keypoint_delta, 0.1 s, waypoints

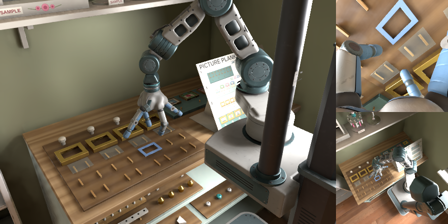R -71 573 933, 1 100 0, -60 0 80, 58, tips 0 -39 158, 124 0 138, 0 39 158, -124 0 138. Base. Camera 645, -2 48 88, 100 4 0

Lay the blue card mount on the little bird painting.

R488507453496499502503499495t500500500i499500501m500500500r500500500 B500500500
